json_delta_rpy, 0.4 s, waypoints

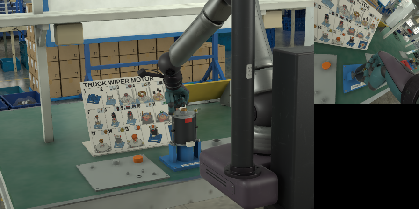R 561 61 178, 2 0 -100, 82 -57 2, 0, tips 18 36 106, 19 57 108, 6 44 69, -10 41 62, -21 40 56. Base. Camera -1074 770 662, 90 -36 -24, -38 -93 -3

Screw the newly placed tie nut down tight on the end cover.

{"arm": {"position": {"x": -1.2, "y": 1.7, "z": 0.2}, "rotation": {"roll": -0.5, "pitch": 0.1, "yaw": -21.4}, "grip": 0.02, "thumb": {"thumb_x": -0.4, "thumb_y": -2.8, "thumb_z": 0.1}, "index": {"index_x": 0.7, "index_y": 2.2, "index_z": 0.3}, "middle": {"middle_x": 0.1, "middle_y": -0.9, "middle_z": 0.9}, "ring": {"ring_x": 0.0, "ring_y": -0.6, "ring_z": 0.7}, "little": {"little_x": 0.1, "little_y": 0.0, "little_z": 0.9}}, "base": {"forward": 0.2, "left": -0.1, "turn_left": 0.0}}
